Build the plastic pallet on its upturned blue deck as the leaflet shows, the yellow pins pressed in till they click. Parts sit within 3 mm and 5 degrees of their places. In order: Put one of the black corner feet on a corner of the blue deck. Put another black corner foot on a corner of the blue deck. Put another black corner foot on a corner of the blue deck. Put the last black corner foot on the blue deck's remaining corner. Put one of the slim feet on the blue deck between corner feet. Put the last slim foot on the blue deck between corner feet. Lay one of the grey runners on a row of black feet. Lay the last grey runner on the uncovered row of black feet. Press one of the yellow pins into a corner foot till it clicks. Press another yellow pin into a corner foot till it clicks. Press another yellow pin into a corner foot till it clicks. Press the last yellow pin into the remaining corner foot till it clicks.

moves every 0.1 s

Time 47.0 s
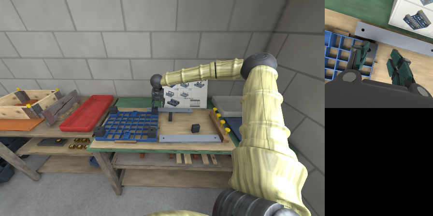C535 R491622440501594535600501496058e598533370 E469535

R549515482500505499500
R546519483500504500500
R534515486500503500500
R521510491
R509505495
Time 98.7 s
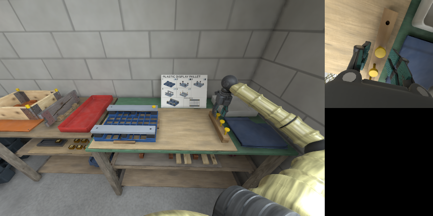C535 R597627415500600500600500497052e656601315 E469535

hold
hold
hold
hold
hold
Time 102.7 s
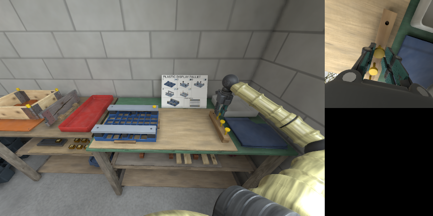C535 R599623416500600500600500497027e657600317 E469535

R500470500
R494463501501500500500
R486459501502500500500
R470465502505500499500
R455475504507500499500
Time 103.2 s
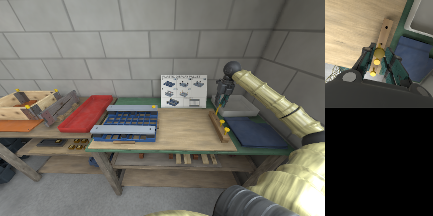C536 R592606416500600503600500497027e653592322 E469535

R445485505509500500500
R442492505510500500500
R442496505510500500500
R442497506510500501500
R443497507510499501500
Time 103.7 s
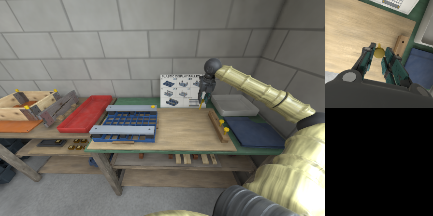C536 R561601419501598520600500497027e646577331 E469535

R445497508509499501500
R446498509507500502500
R447499509505500503500
R448500509504499503500
R449500510502499503500
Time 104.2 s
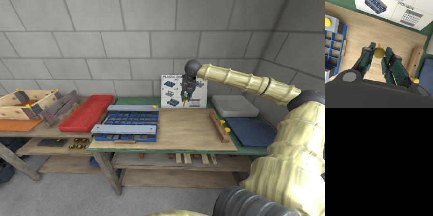C535 R535599425499595532600501498027e638559346 E469535

R451501510500500504500
R451502511500500505500
R449500510500499504500
R445497507500499503500
R444496506500499503500
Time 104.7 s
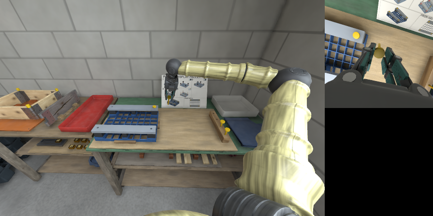C535 R507599429494595531600507498027e618542359 E469535

R444496506500499504500
R446497507e459486521
R447498508499500503500e457487520
R447499509499500504500
R445498508
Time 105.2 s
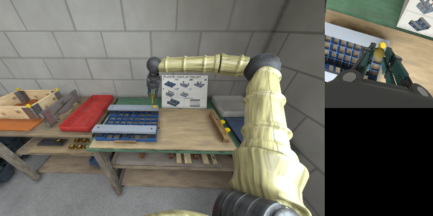C535 R478598433489595530599512499027e595532370 E469535

R445496506500499502500
R445497507499499502500
R446498508497500502500
R446498508496500501500
R446497507495499499500
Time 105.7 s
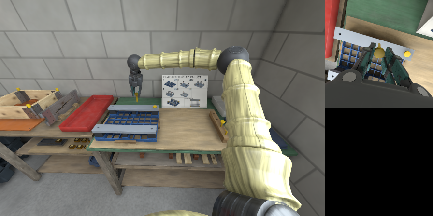C535 R449596437487596525599514499027e568528378 E469535

R446497506494500497500
R446498506493500496500
R447498506492500496500
R447498506492500496500
R446498506492500496500
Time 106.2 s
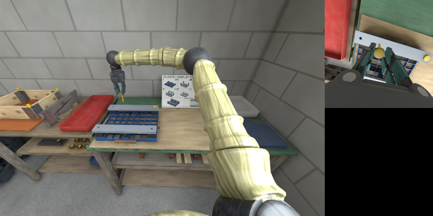C535 R423595441493599512600507497027e531530381 E469535

R447501506493500496500
R450505506494500496500
R464513504496500497500
R481521502498500499500
R495516502
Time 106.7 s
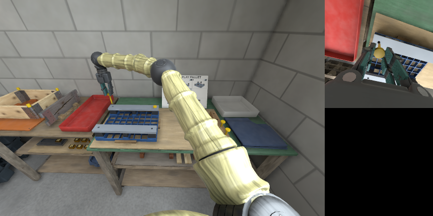C535 R399600443500600500600500497027e499540377 E469535

R501506501500500500500
hold
hold
hold
hold
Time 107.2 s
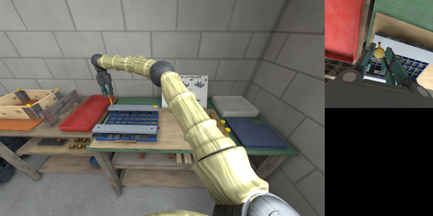C535 R398602443500600500600500497027e499541377 E469535

R501499501
R501499501
hold
R501500500
hold
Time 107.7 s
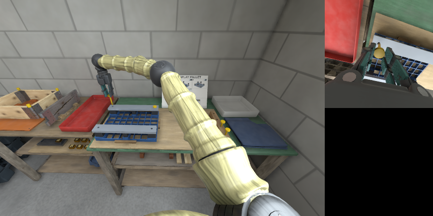C535 R399602444500600500600500497027e499541377 E469535

hold
R500504499
R499509498500501501500
R499513499
R500512500
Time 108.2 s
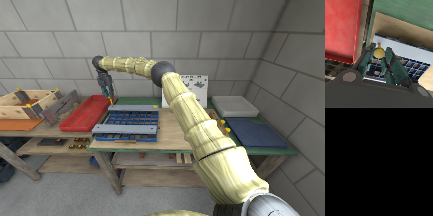C535 R399605444500600500600500496027e500543378 E469535

R500511499
R500510499
R500506500
hold
hold
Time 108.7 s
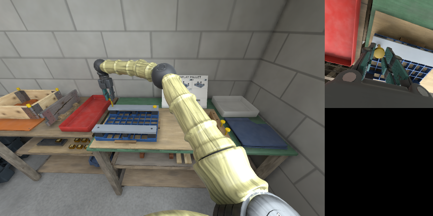C535 R399609444499600500600501496027e500544379 E469535

hold
hold
hold
R498499499
hold
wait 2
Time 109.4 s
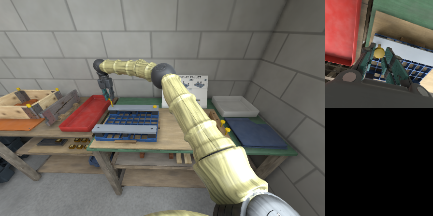C535 R398609443500600500600500496027e500544379 E469535

R500508499500500500490
R500516499
R500520500
R500520500
R500522500
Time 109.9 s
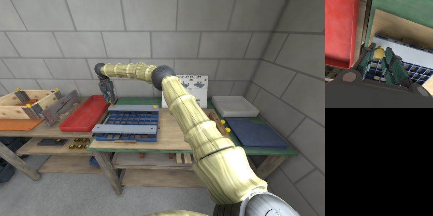C535 R398616444499600500600501496026e500547380 E469535

R500525500
R500528500
R500527500
R500523500
R499521500
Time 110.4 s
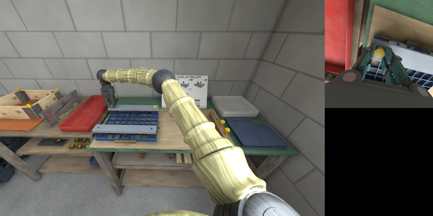C535 R398626444499600500600501496026e500552381 E469535

R500516500
hold
hold
R500511499
R500506499
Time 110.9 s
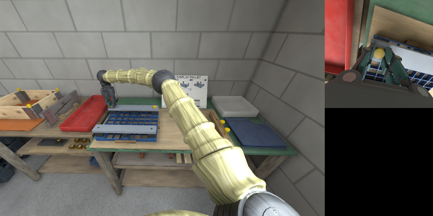C535 R398626444499600501600501496026e500552381 E469535

R499502499
R500499499
hold
R500498499
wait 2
R500498499499500500516
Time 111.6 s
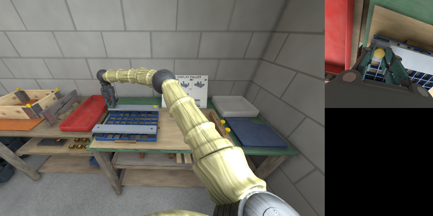C535 R398626443499600500600501496026e500552381 E469535

hold
R500499499
hold
R501494499
R505482499501500500500
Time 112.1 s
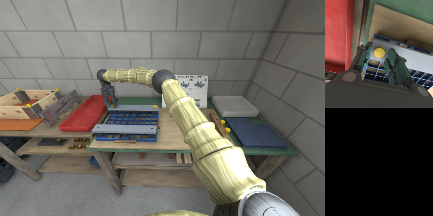C535 R399625443500600499600500496043e500551380 E469535

R518478496504500501500
R537487493506500503500
R551496490507500504509
R556500489508500505500e578481508
R553499487508500505500e574485503
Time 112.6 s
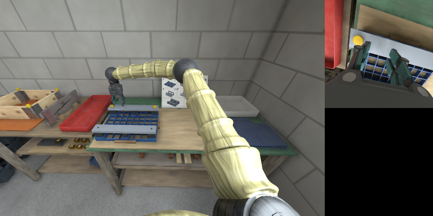C535 R418619439494599511600506497051e529539384 E469535

R553499487508500504500e570487498
R554499488508500504500e567490495
R554499489507500503500e565493492
R554499489506500502500
R554499488505500501500
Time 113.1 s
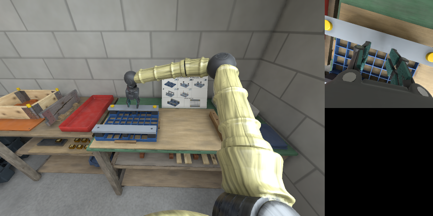C535 R447618433487596525599514499052e566534381 E469535

R554499488504500500500
R554499488503500499500
R554500489501500498500
R555500489500501497500
R554499488500501497500
